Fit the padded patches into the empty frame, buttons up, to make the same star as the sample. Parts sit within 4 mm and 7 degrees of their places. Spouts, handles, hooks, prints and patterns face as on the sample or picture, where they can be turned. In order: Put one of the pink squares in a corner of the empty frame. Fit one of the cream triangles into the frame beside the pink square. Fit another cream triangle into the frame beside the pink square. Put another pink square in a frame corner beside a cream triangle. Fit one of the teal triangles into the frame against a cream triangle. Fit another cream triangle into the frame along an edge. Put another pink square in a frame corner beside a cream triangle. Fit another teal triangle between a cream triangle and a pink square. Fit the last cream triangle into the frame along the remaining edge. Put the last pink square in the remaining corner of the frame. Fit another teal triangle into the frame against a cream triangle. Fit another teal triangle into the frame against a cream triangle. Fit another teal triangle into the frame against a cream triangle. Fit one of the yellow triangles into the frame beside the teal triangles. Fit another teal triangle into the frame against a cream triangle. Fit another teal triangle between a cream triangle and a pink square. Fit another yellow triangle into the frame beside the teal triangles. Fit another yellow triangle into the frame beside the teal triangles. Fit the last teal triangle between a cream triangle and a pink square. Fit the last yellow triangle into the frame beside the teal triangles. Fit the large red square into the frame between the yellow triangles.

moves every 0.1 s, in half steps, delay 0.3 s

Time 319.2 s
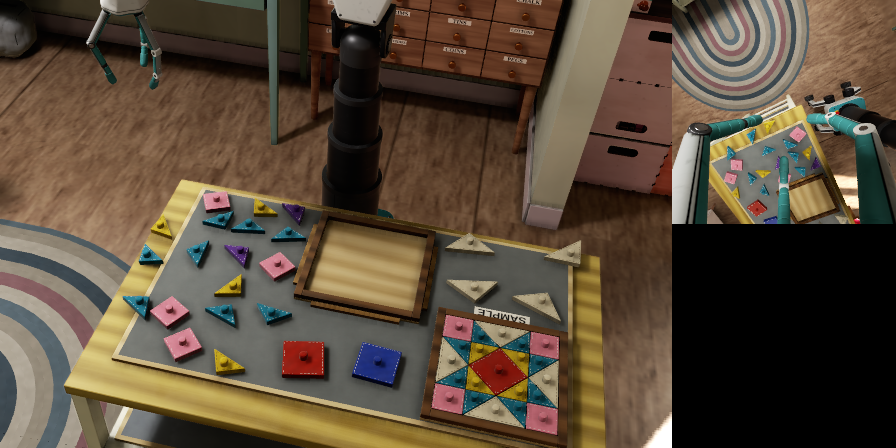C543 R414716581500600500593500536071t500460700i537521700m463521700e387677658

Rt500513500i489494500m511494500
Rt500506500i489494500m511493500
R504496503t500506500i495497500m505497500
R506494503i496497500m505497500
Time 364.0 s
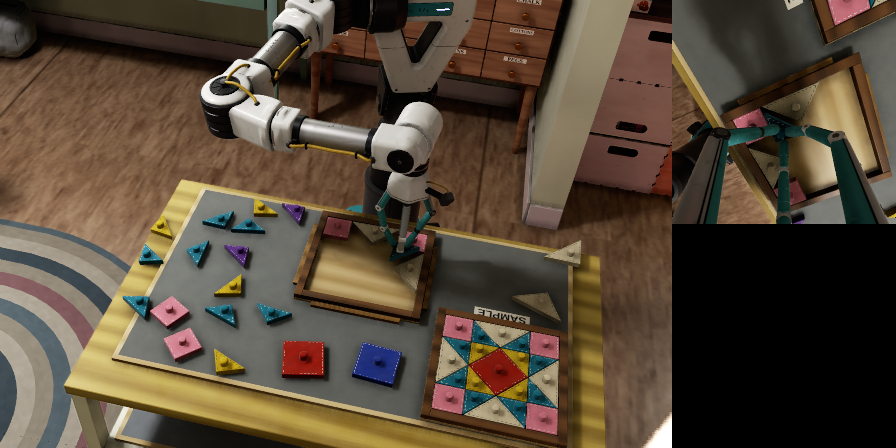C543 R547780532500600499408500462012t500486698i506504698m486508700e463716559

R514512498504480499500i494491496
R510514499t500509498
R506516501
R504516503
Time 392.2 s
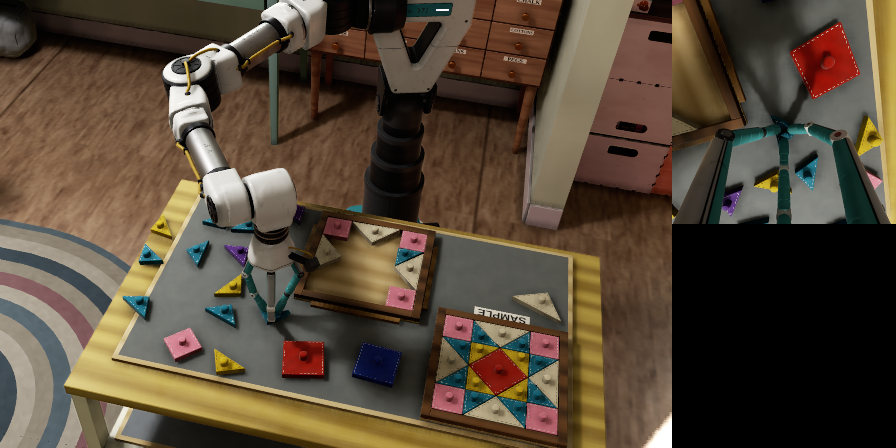C543 R484786493500600500414500449013t500488700i511507701m488507701e444715573

Rt500506498i493495497m508496497
Rt500512496i487492494m515492494
Rt500517494i481489491m521488491
Rt500517493i480488490m522488490
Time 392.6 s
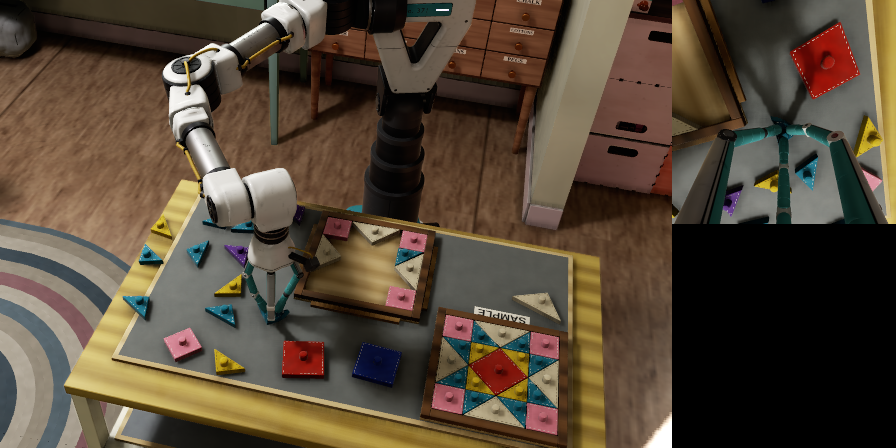C543 R484786493500600500414500449010t500489701i508505701m488506702e444715573

R502492502
R502482502t500515494i482488491
R509466505500506500500
R521448509500516500500
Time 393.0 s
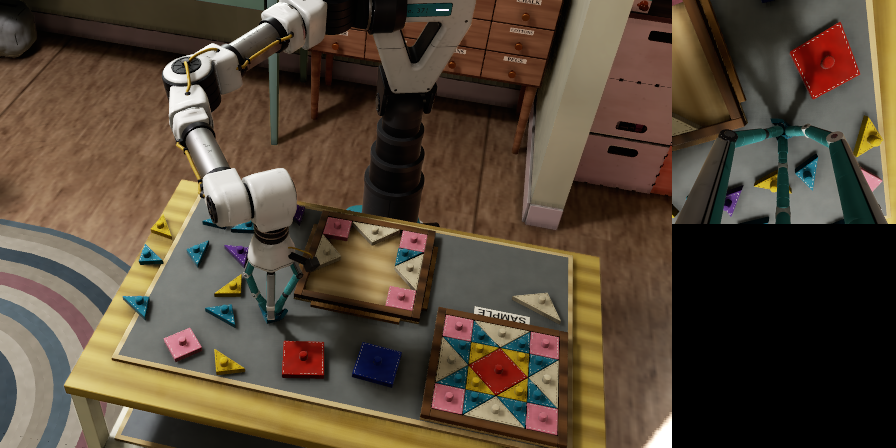C543 R484786493500600500414500449005t500492699i506505700m490504700e444715573

R549440520500526500500
R583440531500532500500
R613452544500534500500
R630468550500534500500
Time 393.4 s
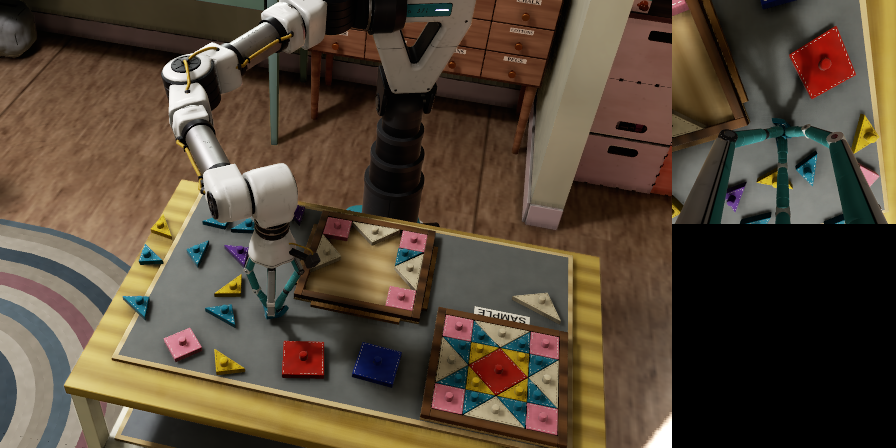C543 R485783493500600500413500451004t500493699i505505700m490503700e444713573

R638480552500536500500
R638490554500536500500
R640494554500536500500
R640498554500536500500
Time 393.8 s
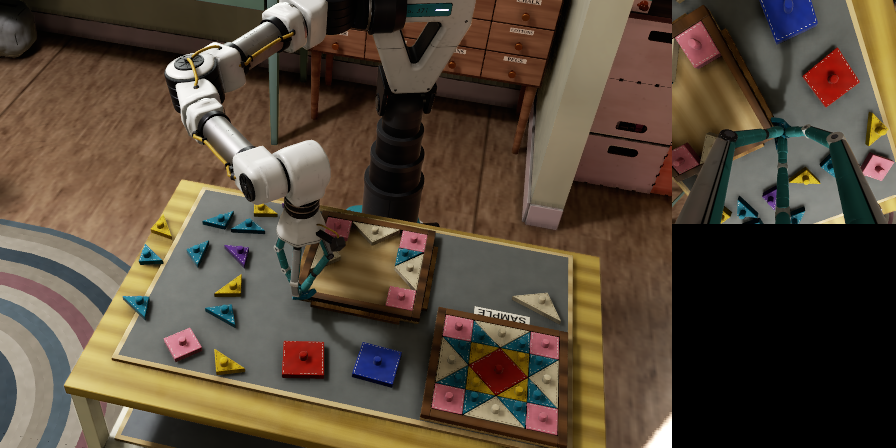C543 R502774500500600500405500470004t500493699i505506700m490503700e448712568

R638504552500536500500
R636512553502534500500
R617518545502534498500
R590524537502536498500
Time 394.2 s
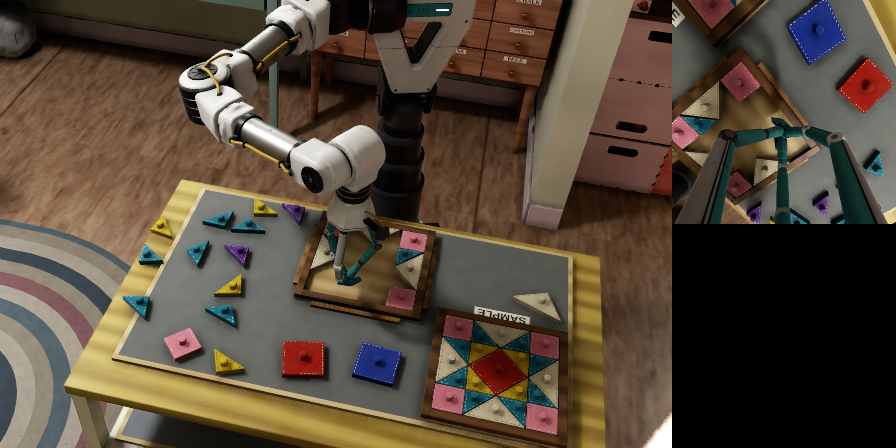C543 R521774507500600500401500487004t500493699i505506700m490503700e454713564

R557524523500530498500m521491491
R530520514500522498500
R513514506
hold
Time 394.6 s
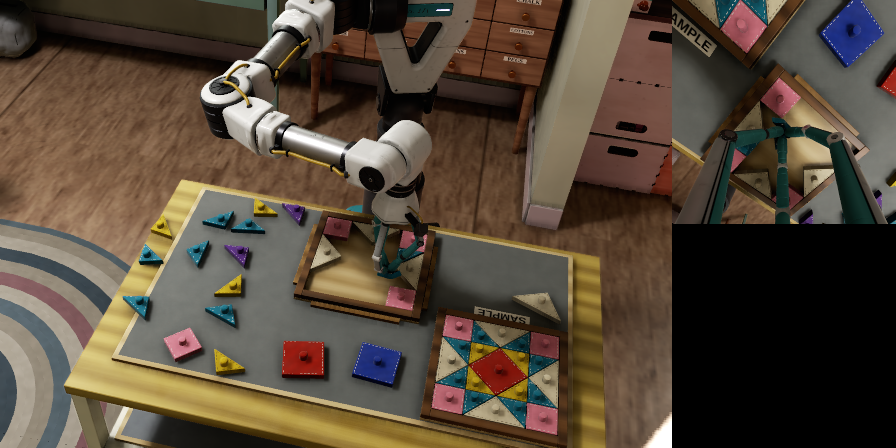C543 R540776514500600500400500505004t500493699i505506700m490503700e464716558

hold
hold
hold
R504508503500496502500
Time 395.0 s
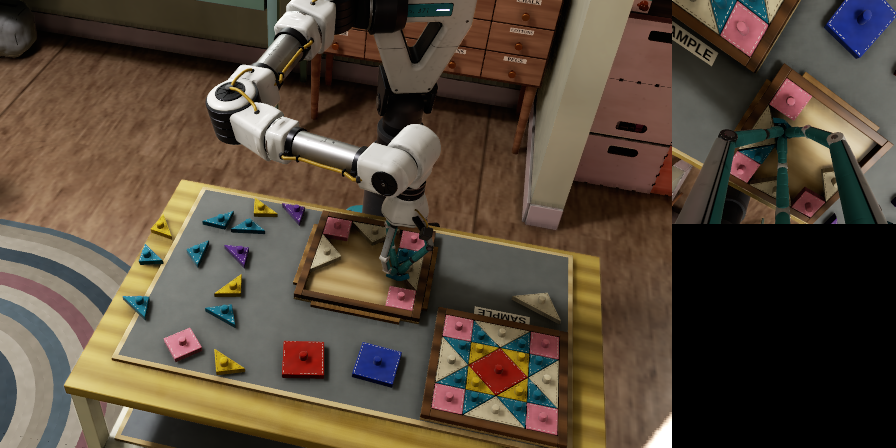C543 R544779515501600500401501515004t500493699i505506700m490503700e466718557

R506516503500494502500
R508522501
R508520499498496500500
R510512497
R513506494
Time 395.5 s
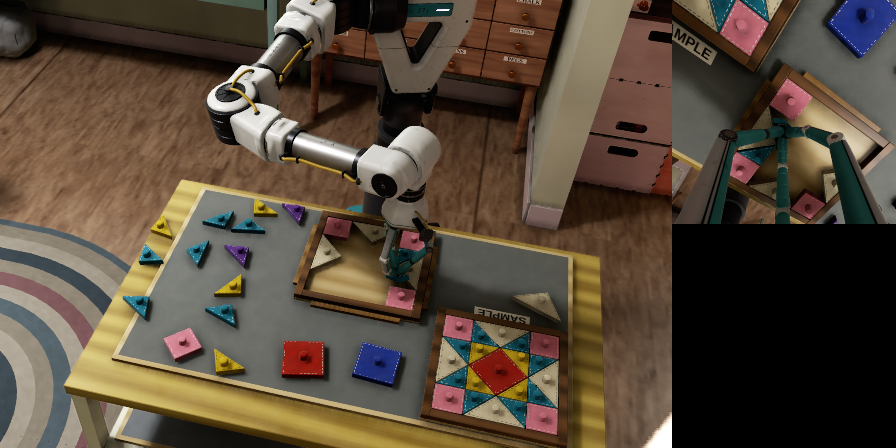C543 R544781515500600501401500514004t500493699i505506700m490503700e466718557

R513502494
hold
R506500499
hold
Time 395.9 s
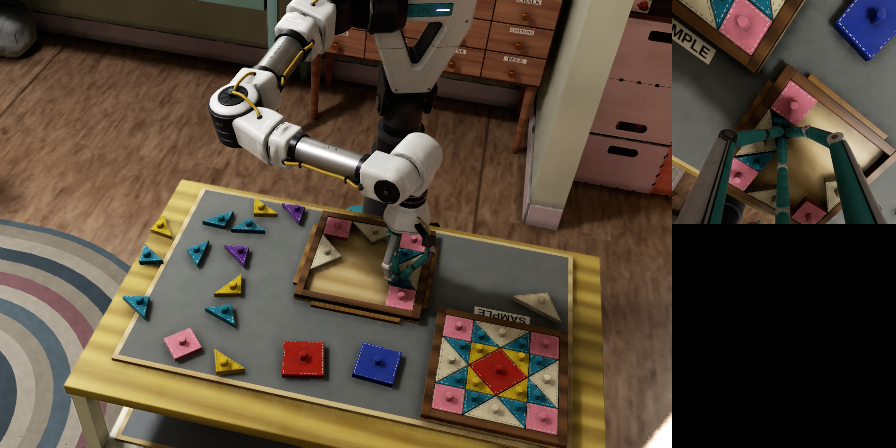C543 R545784515500600500401500512004t500493699i505506700m490503700e467719557

hold
hold
Rm520491492
Rt500508496i490491494m514494494
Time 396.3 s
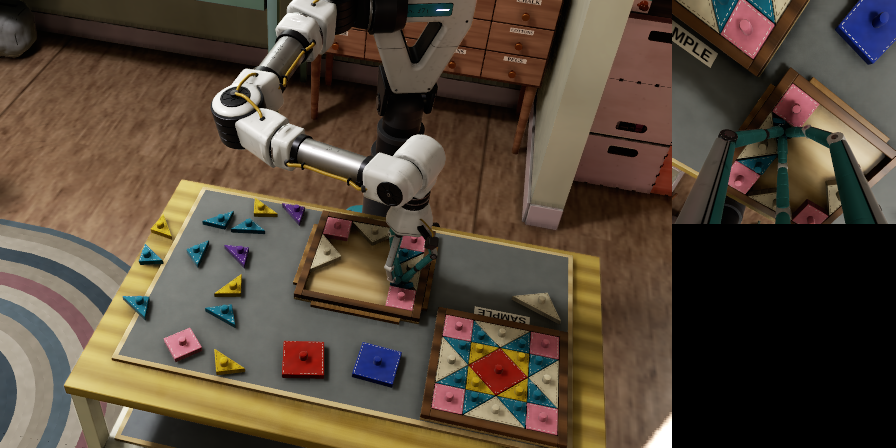C543 R546784514500600500401500512004t500493699i505506700m490503700e468719556

Rt500498499i501497498m504501498
Rt500491500i509502499m496505499
Rt500490501i509503500m495505500
Rt500492501i507503500m495504500
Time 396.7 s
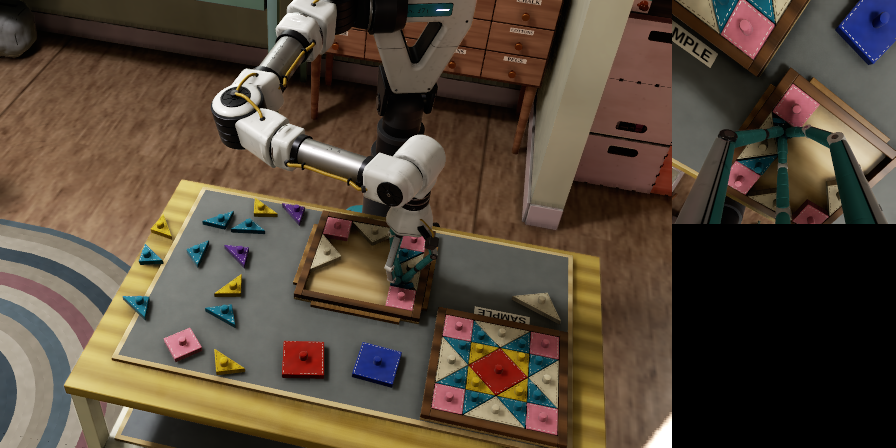C543 R546784514500600500401500512006t500492699i506506699m489504700e468719556

R502496502t500497500i503502500
R502486502t500501500m500501500
R506472501500502500500t500501500i499500500m501500500
R530460498500514500500m501499500
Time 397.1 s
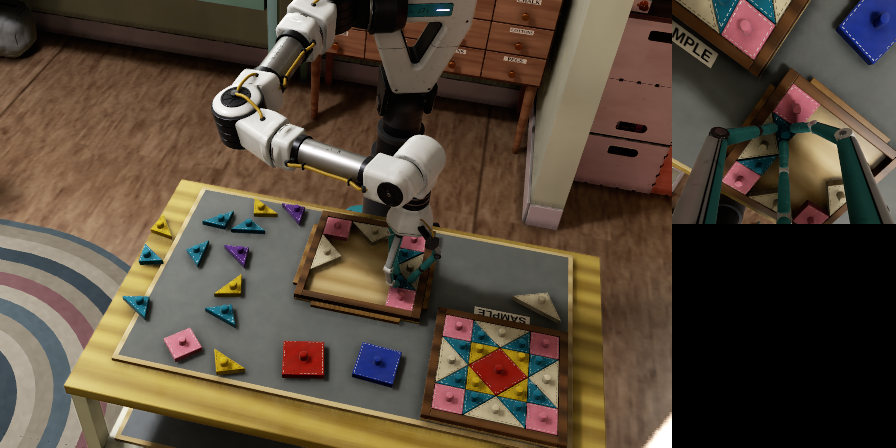C543 R546784514500600500401500512024t500481699i516509699m484509699e468719556

R558454494500528502500e549476475
R593460490500540502500
R619468486500544502500
R635480484500546500500
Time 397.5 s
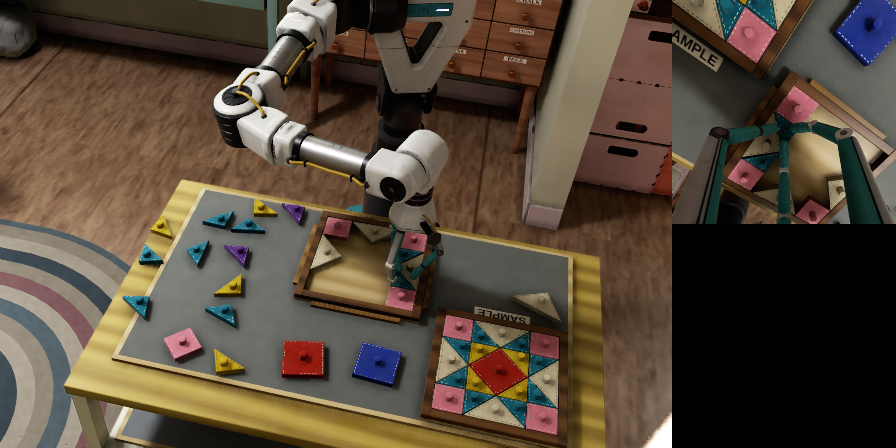C543 R548780513501600500401501515022t500482699i515509699m485509699e469718555

R641488481500546500500
R645494481498546500500
R645496481498546500500
R645498483498546500500
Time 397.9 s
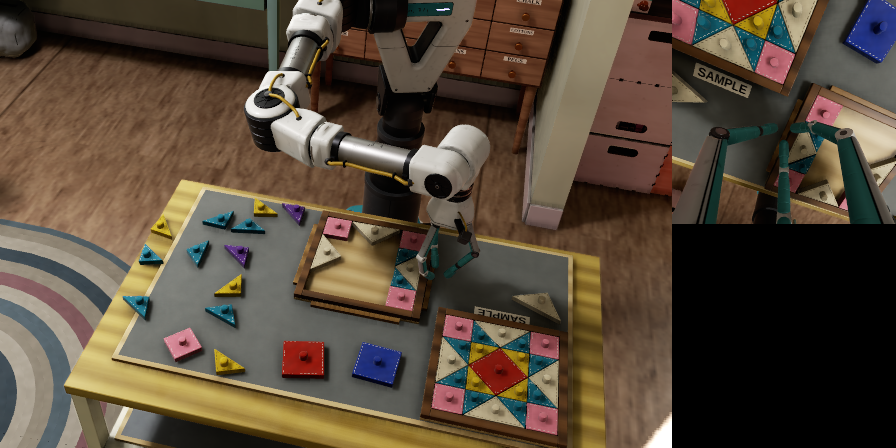C543 R566776511500600501408500538022t500482699i515509699m485509699e484715549

R643500483498546500500
R643508483498546500500
R639516484498546500500
R621532484498546498500
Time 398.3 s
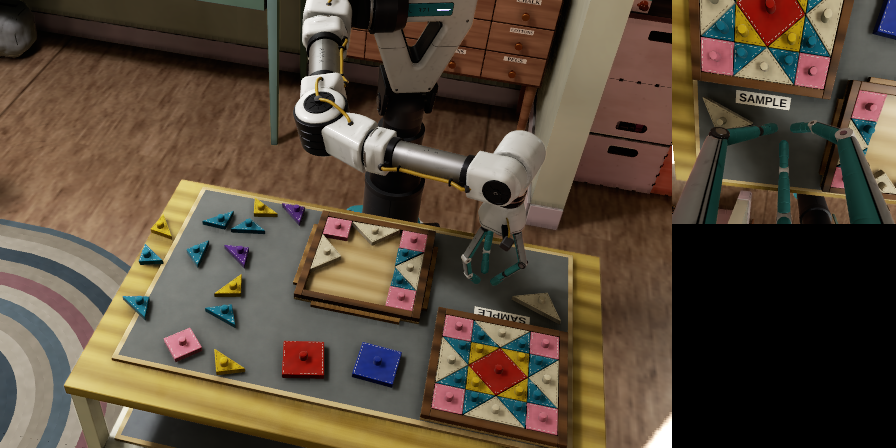C543 R589775508499600501420499560022t500482699i515509699m485509699e506714546

R597544487498546498500
R562546494498540498500
R532540498498532500500
R512528500498520500500
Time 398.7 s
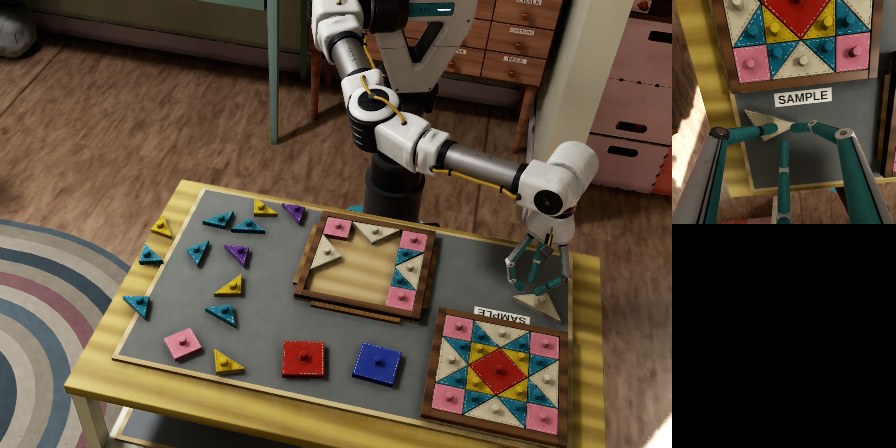C543 R610779505499600501438499578022t500482699i515509699m485509699e530712547

R502520502
hold
hold
hold
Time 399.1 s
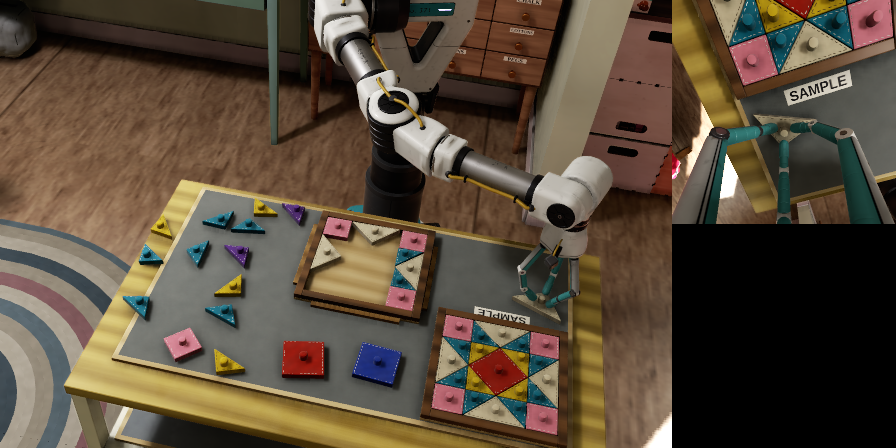C543 R615785504499600500452499588022t500482699i515509699m485509699e539715550

Rt500505500i497498500m504498500
hold
Ri497498500
Rt500505500i497498500m504498500
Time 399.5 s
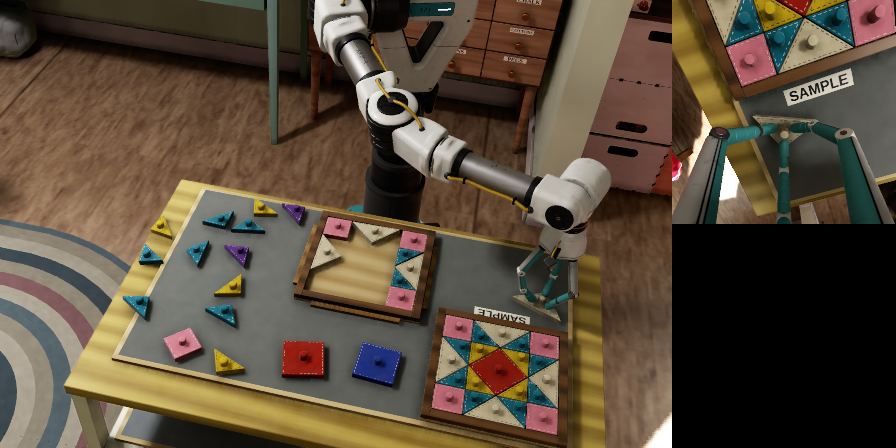C543 R615786504500600500453500588022t500482699i515509699m485508699e539715550

Ri497498500m504498500
Rt500501500i496498500m500500501
Rt500504498i495497498m505497498
Rt500509496i488493495m512493495
Rt500514494i483490492m518490492
Rt500513495i484491493
R503494504
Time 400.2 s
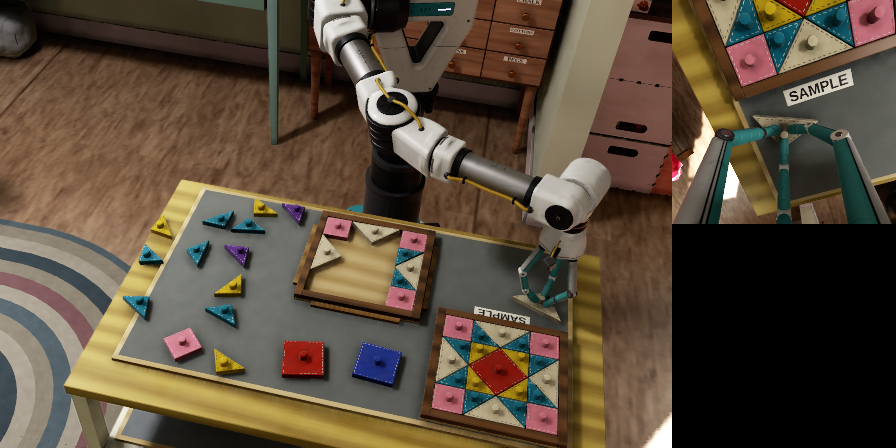C543 R615786504500600500453500588011t500489699i511506699m489506699e539715550

R503482504m516491493
R494464503500498500500
R478444503500492500500
R448438505500488500500
R412440508500484500500
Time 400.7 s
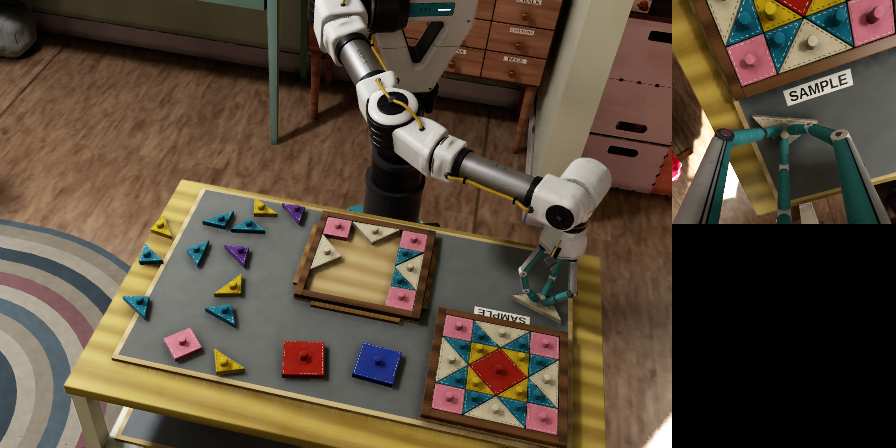C543 R615785504500600500453500588009t500490698i510506699m490506699e539715550

R380454508500484500500
R360468510500482500500
R352484511502482502500
R350492512502482502500
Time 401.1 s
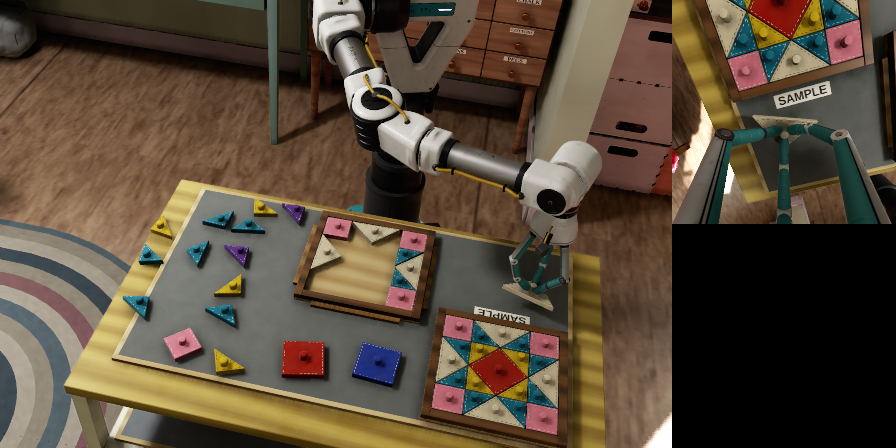C543 R607776504500600500447500585009t500490698i510506699m490506699e531712548

R350496512502484502500
R350496512500484502500
R350498512500484502500
R352498511500484502500
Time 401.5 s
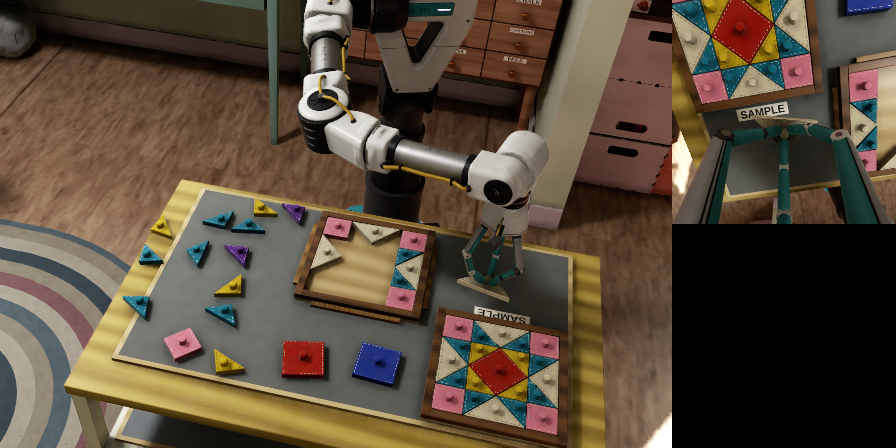C543 R583774505500600500439500579009t500490698i510506699m490506699e508712545

R352498509502482500500
R352500509502482500500
R352504509502482500500
R356510511500484502500
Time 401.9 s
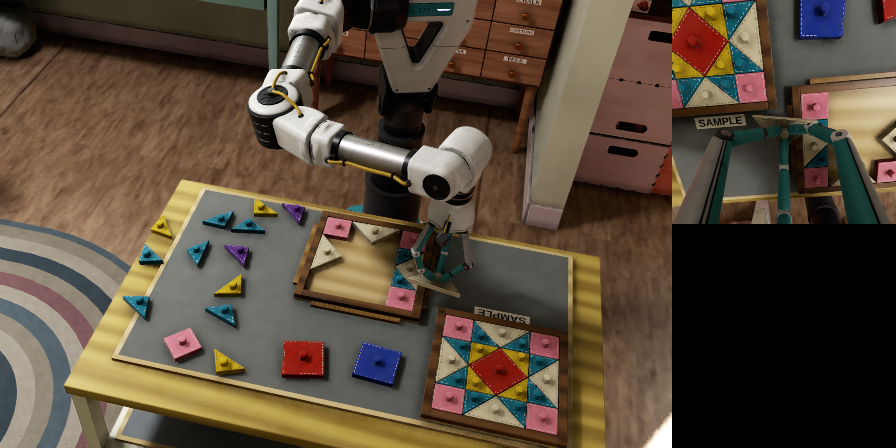C543 R560774506499600499432500574009t500490698i510506699m490506699e485713549

R374516511500484502500
R404522509500484502500
R438524506500486502500
R470522504500490502500
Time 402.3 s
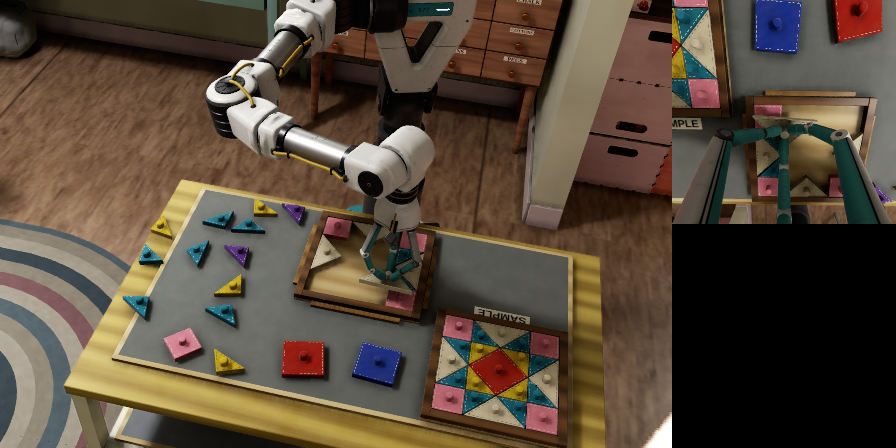C543 R534775508500600500425500566009t500490698i510506699m490506699e462714559

R488516502
R498508502
hold
hold
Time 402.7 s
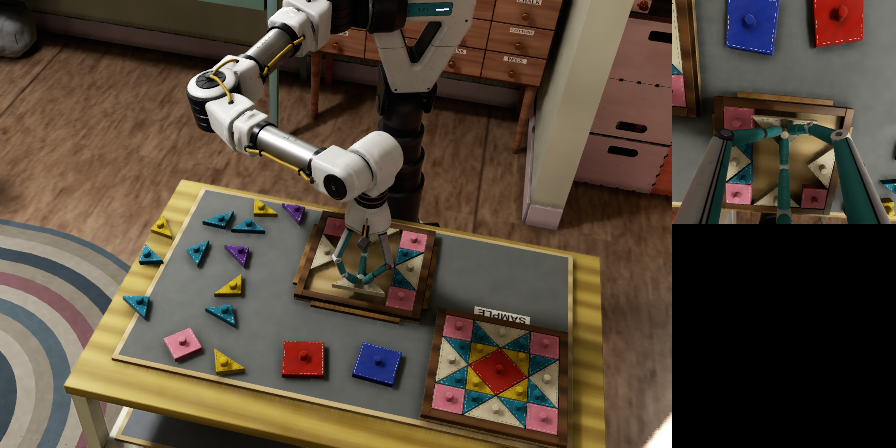C543 R526779508499600500421499561009t500490698i510506699m490506699e457715562

Rt500511496i483492493m517490493
hold
R502498502
R504502497500502498500
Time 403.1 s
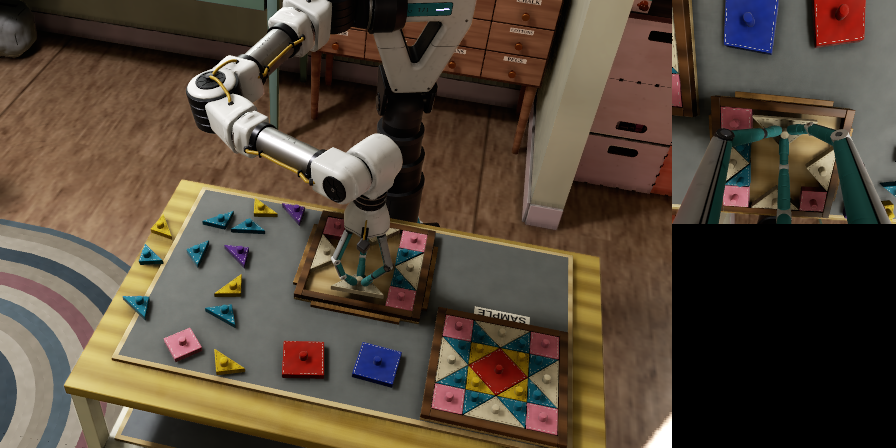C543 R525780508499600500421499561009t500490698i510506699m490506699e456715563

R505508495502504498500
R503512496
R504514497
R502514500
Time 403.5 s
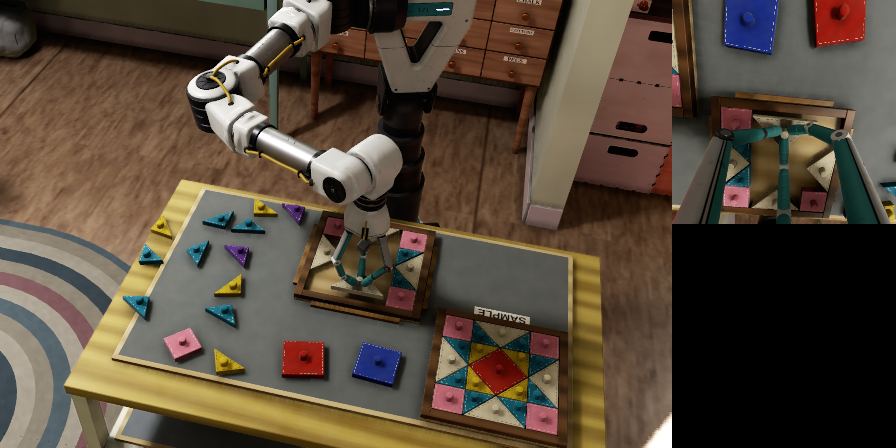C543 R525780508499600500421499561009t500490698i510506699m490505699e456716563

R502516500
R502514500
R502510498
R502504500
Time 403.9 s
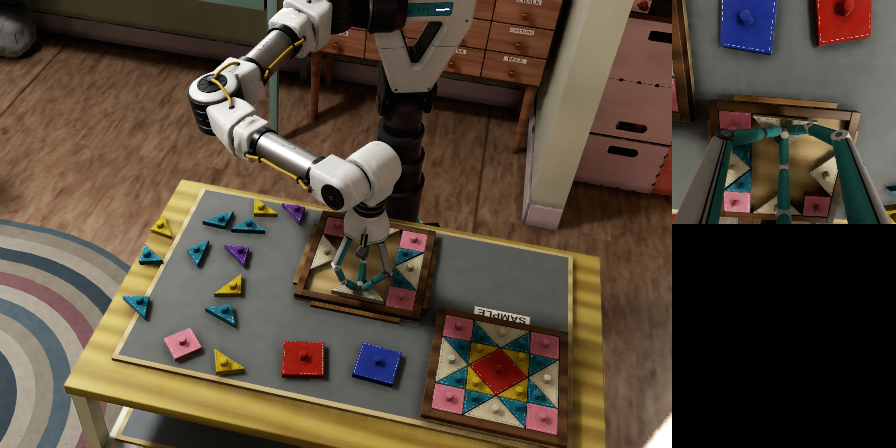C543 R526782507500600501422499562009t500490698i510506699m490505699e457717562

hold
hold
hold
Rt500505499i492495497m509496497
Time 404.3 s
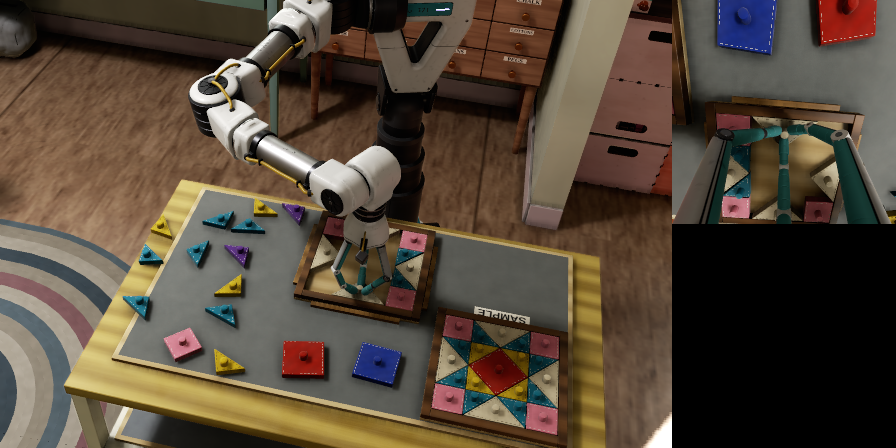C543 R526784507500600501422499562009t500490698i510506699m490506699e457718562

Rt500501500i500500501m500500501
Rt500499500i501501500m499500500
Rt500499500i501501500m499501500
Rt500498499i501501499m498501499
Rt500497500i502501500
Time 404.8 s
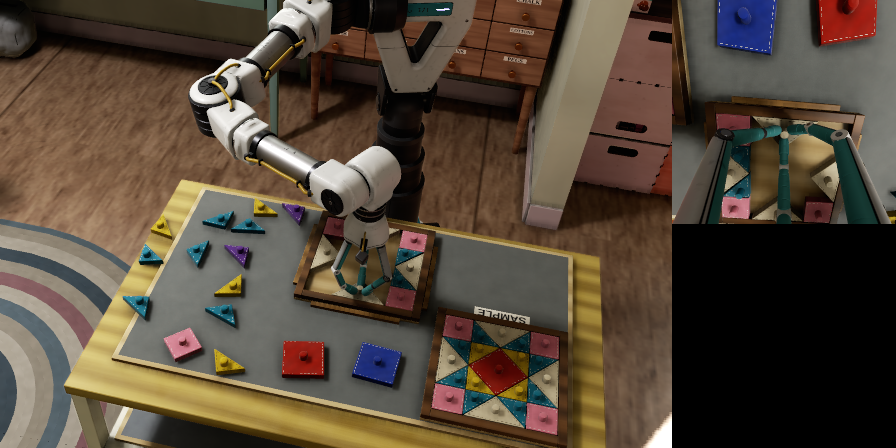C543 R526785507500600501422499562011t500489699i510506699m489506699e457718562

Rt500497500i503502500m497501500
Rt500497500m498501500
R500490502t500498500i502501500
R500478502m499501500
R485464496500496500500
R458454485500492500500
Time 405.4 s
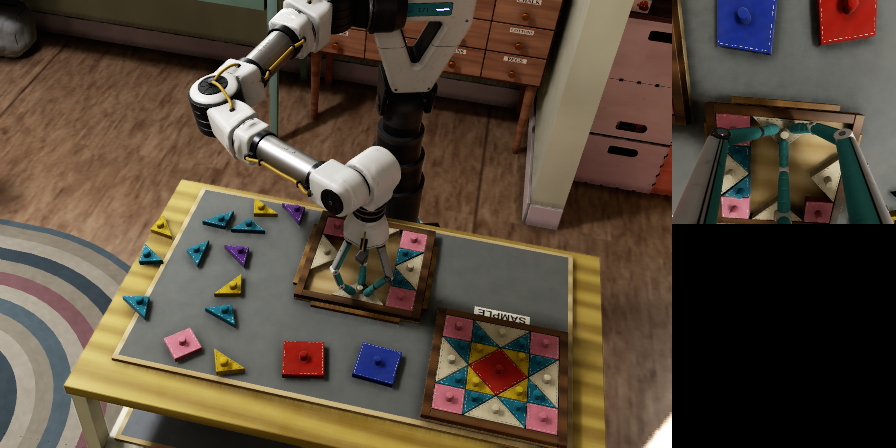C543 R526785507500600501422499562019t500484699i514509699m486508699e457718562

R424454472500486500500t500499501
R392462460500484500500
R373472454500482500500
R364484449498482500500
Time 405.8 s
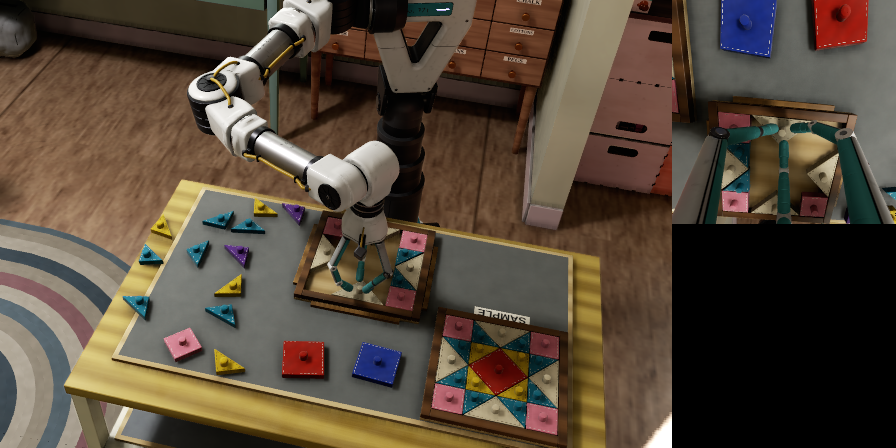C543 R524781506500600501421499561021t500483699i515509699m485509699e456716563

R360490450498482500500
R360496448498482500500
R360496448498482500500
R360498448498482500500
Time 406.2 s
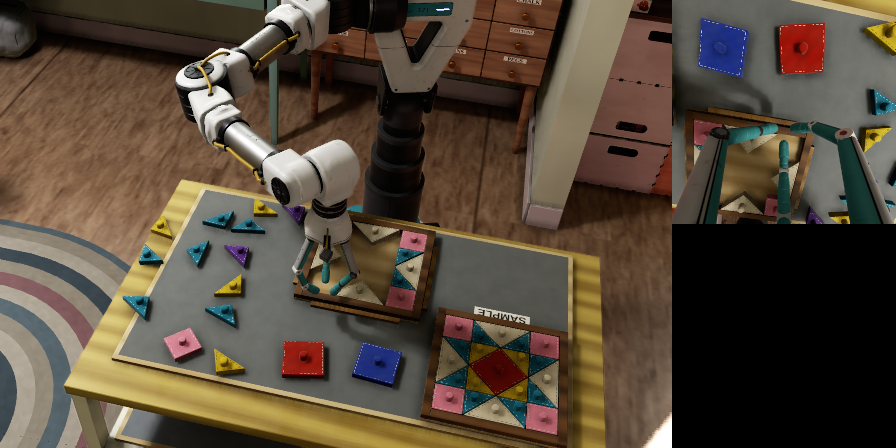C543 R506776499500600501416500554022t500482700i515509699m485509699e450713567

R360498450498482502500
R358498450498482502500
R360500450498482502500
R362506450498482502500
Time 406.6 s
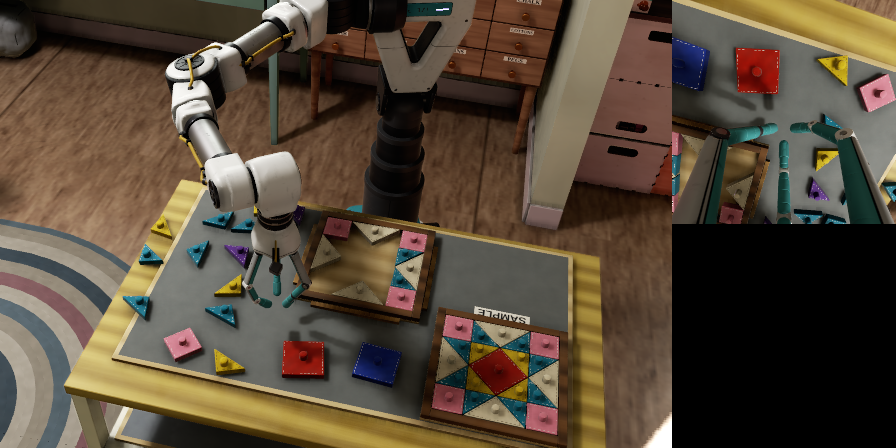C543 R480776489501600501410500544022t500482700i515509699m485509699e445711571

R371518452498482502500
R384534459498482502500
R411544469498484502500
R447544483498486502500
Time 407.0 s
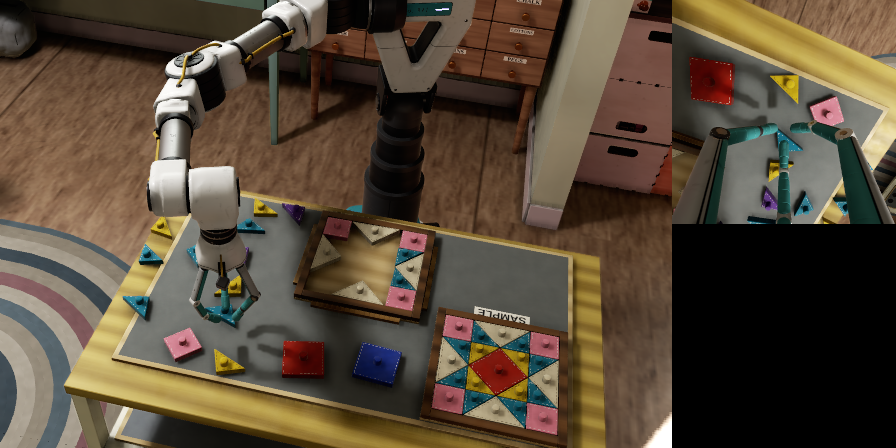C543 R461776481501600501407500536022t500482700i515509699m485509699e447710570

R477536495498490502500
R494524501
R501514504
hold
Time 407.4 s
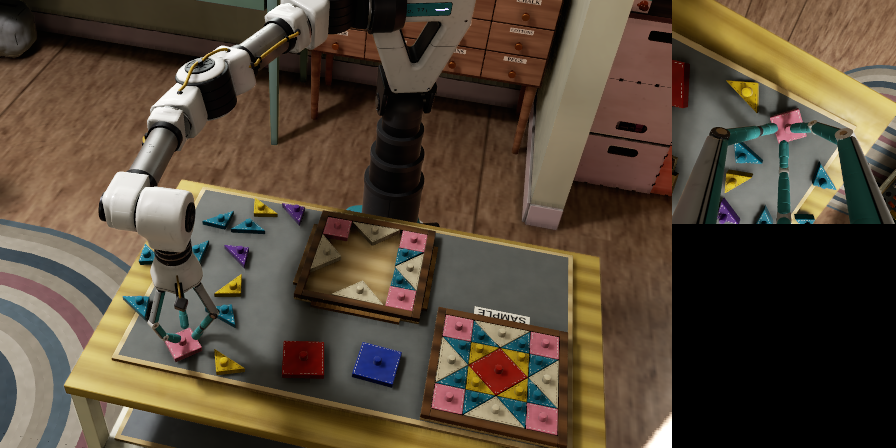C543 R444783475501600501404500527022t500482700i515509699m485509699e453711565

hold
Rt500499500
hold
hold
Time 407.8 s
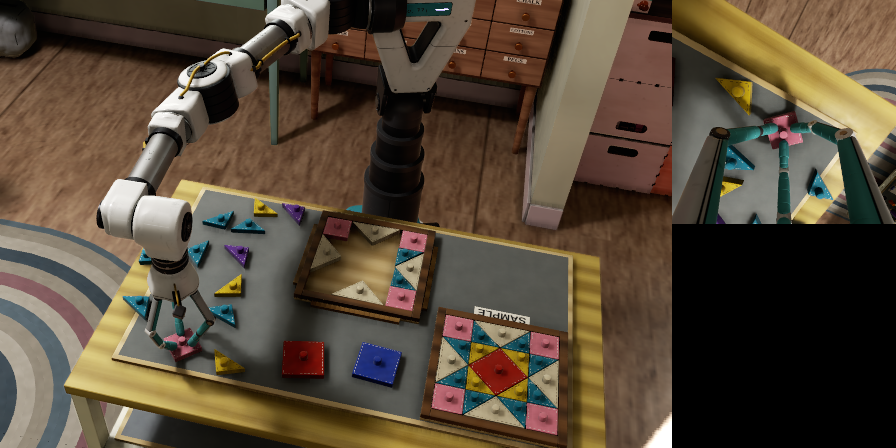C543 R444786475500600500403500525022t500483700i515509699m485509699e453712565

Rt500504500i497498500m503498500
hold
Rt500505500i497498500m503498500
Rt500504500i497498500m503498500
Rt500504500i497498500m503498500
Rt500505500i497498500m500501500
Rt500503499i497498499m504498499
